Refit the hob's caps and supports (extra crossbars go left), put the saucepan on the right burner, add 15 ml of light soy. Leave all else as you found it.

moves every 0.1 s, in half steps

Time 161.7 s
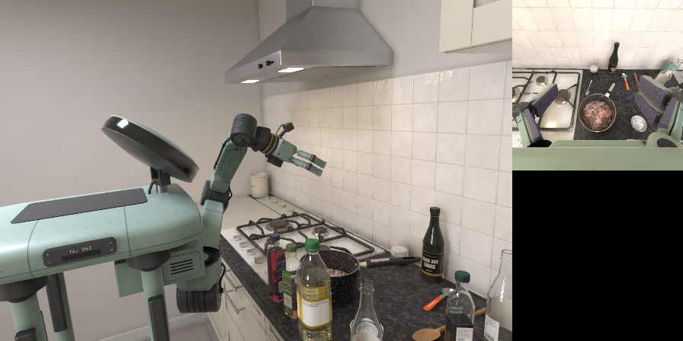C511 R538548494578552534540500408120e458576532

B499485501
B499488501
B499489500
B499491500
B499493500
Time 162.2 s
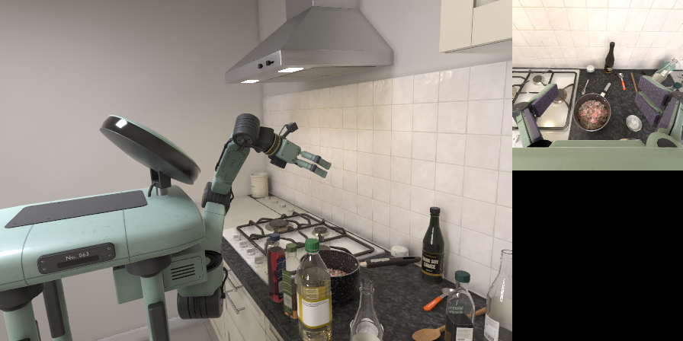C511 R540548487578552534540500408120e459576526

B500496501
hold
B500499500
hold
hold
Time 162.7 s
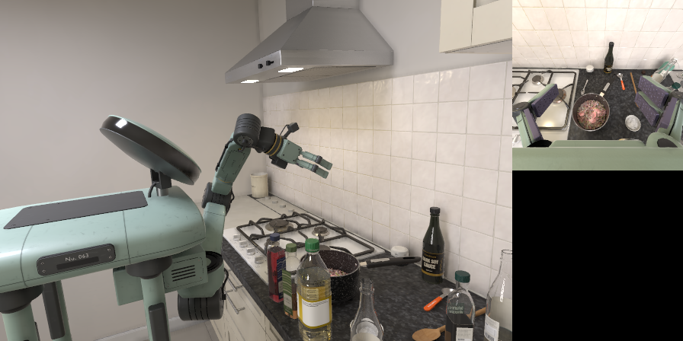C511 R540548487578552534540500408120e460576525

hold
hold
R505512498499510502460
R509522495498520504460
R512526498500522506460
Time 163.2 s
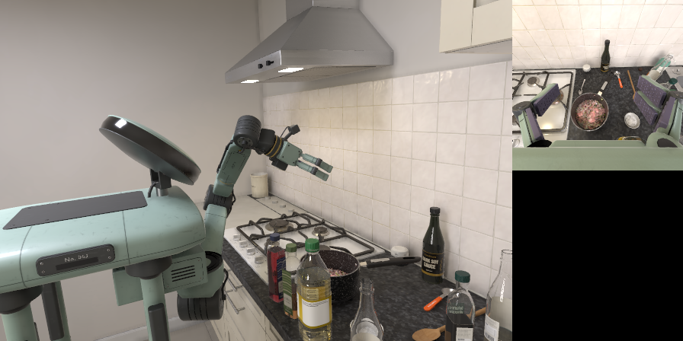C511 R541550486580553528533500406115e461580527

R512528498500524506460
R510528496500524506460e498530516
R510526496498522506460e479522513
R509526495498522506460e490526513
R510526498498522506460
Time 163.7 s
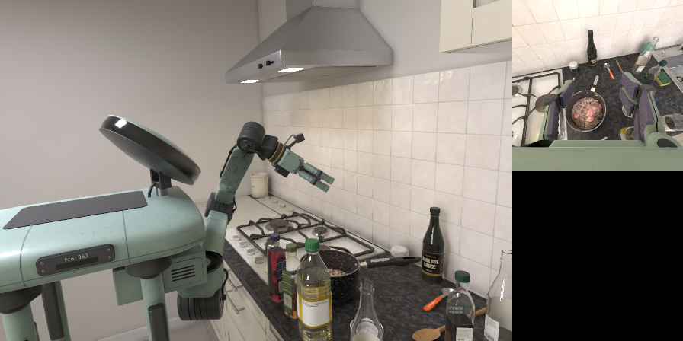C511 R544558485581558510512501401071e461588531

R510522498498520506465
R508518497498516504500
R503510497499510502500
hold
hold
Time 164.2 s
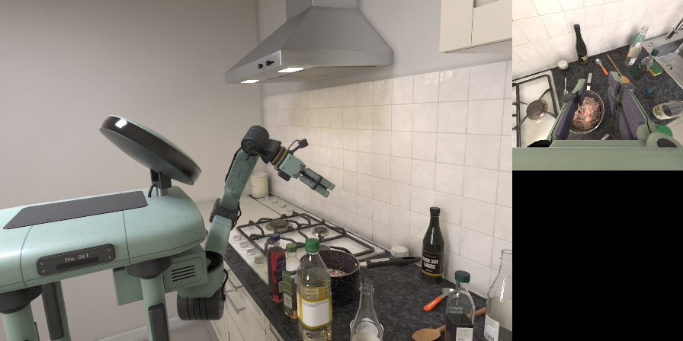C511 R546562484580560499499499400036e464594533

hold
R515532500497494512500
R531564498494488526500e515492495
R541582495491484533500e523488492
R542588493490482535500e530490491
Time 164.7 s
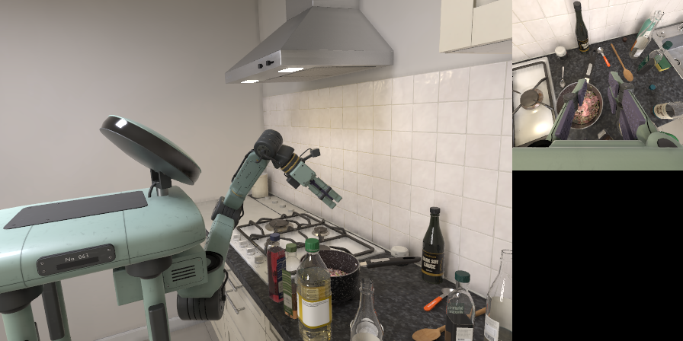C511 R552573484569572502507496400036e468592532

R542594493489480537500e539490488
R540594493488478539500e545488486
R536594491490474541500e549486481
R534594490491470542500e555486477
R528586490494470541500e556488475
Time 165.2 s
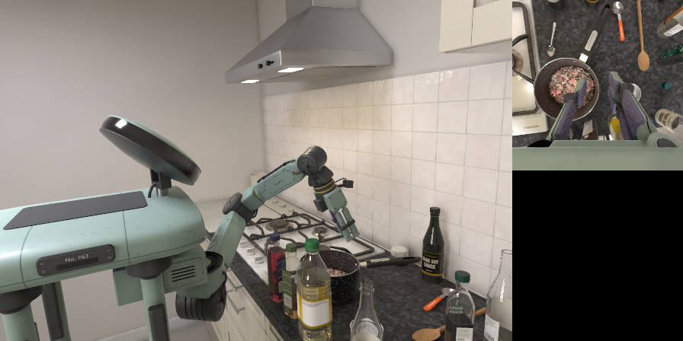C511 R562599482536593506533493406036e480589528

R521578491495468539500e554490475
R513562495498470532500
R508544497498476525500
R503532497499480519500
R501522498501486513500
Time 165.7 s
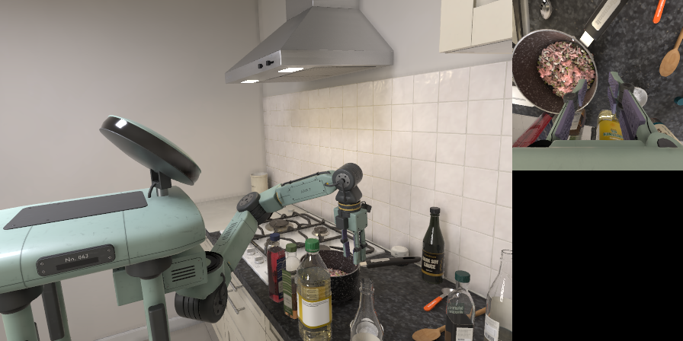C511 R566615480506599508556503417036e492588522

R500510500501494507500
hold
R500500500
hold
R500504500
